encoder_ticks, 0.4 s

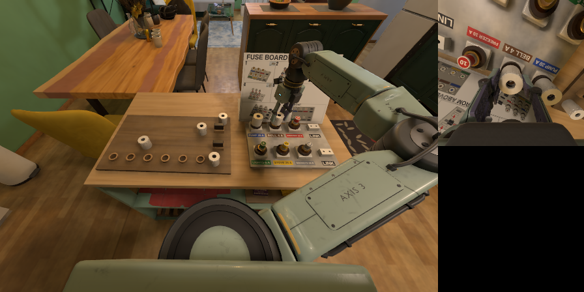R joints 72 106 -91 88 -73 89 -8, 723 -252 96, 0 0 -100, -39 92 0, 41. Torso joints 597. Base. Head 1 53. Camera 229 1 537, 60 1 -80, 1 -100 0
2865,3258,1009,3045,1213,3066,1962,41,597,0,0,2048,2057,2655

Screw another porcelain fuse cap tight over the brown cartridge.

2862,3298,964,3046,1255,3023,2573,35,597,0,0,2048,2057,2655
